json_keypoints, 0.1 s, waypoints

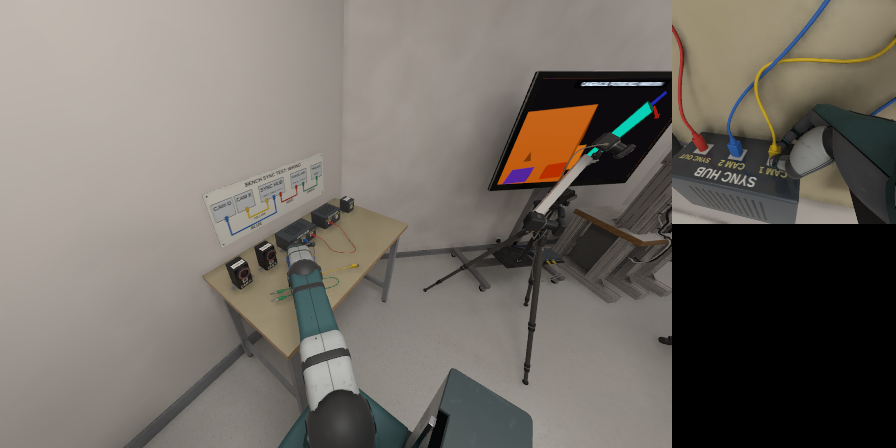R 725 -526 41, 74 -66 -11, -1 15 -99, 2, tips 16 35 124, 18 58 126, 6 46 62. Base. Head -53 34. Camera -7 102 826, 50 -67 -56, -80 -60 0
{"arm": {"points": [636.6, -446.4, 54.0, 725.3, -527.8, 51.2, 725.0, -524.5, 29.9], "thumb": [15.7, 35.2, 123.9], "index": [17.5, 58.1, 125.5], "middle": [6.2, 45.5, 62.4]}, "base": [0.0, 0.0, 0.000], "head": [-0.931, 0.591]}

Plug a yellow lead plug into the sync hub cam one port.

{"arm": {"points": [636.1, -447.4, 53.4, 725.4, -528.5, 52.7, 725.2, -524.6, 27.6], "thumb": [15.7, 31.7, 123.3], "index": [16.6, 62.1, 124.9]}, "base": [-0.1, 0.0, -0.001], "head": [-0.927, 0.591]}
